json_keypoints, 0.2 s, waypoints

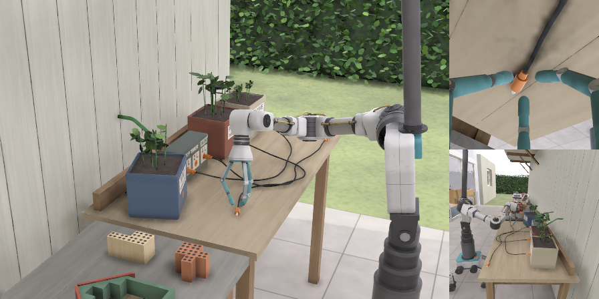R 573 14 855, -7 37 -93, -100 -8 5, 33, tips 0 -23 200, 20 12 200, -20 11 200. Base. Camera 123 1872 1871, 24 -89 -39, -96 -27 1
{"arm": {"points": [581.2, -30.5, 965.6, 598.9, 16.1, 853.3, 546.6, 12.2, 855.7], "thumb": [0.0, -22.5, 199.6], "index": [19.7, 11.6, 199.9], "middle": [-19.7, 10.9, 200.1]}, "base": [0.0, 0.0, 0.000]}

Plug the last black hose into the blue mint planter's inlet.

{"arm": {"points": [580.0, -24.8, 949.4, 598.2, 22.0, 837.3, 545.7, 18.1, 839.5], "thumb": [0.0, -22.6, 199.6], "index": [19.6, 11.7, 200.0], "middle": [-19.8, 11.0, 200.0]}}
